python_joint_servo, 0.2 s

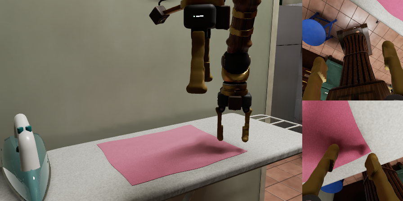R joints 131 -2 -25 121 60 -24 14, 365 -358 926, 0 1 -100, -100 -6 0, 50. L joints 119 1 77 83 120 83 -104, 425 -63 1130, 0 0 -100, 0 -100 0, 100. Torso joints 447. Camera 373 422 1209, 28 -93 -23, -96 -28 -2
right.servo_j([2.291, -0.032, -0.437, 2.118, 1.044, -0.412, 0.237])
right.gripper.move(0.050)
left.servo_j([2.081, 0.024, 1.342, 1.441, 2.093, 1.447, -1.816])
left.gripper.move(0.100)
torso.move(0.447)

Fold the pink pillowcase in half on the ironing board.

right.servo_j([2.238, 0.028, -0.395, 2.091, 1.073, -0.342, 0.199])
left.servo_j([2.082, 0.026, 1.342, 1.444, 2.093, 1.447, -1.815])
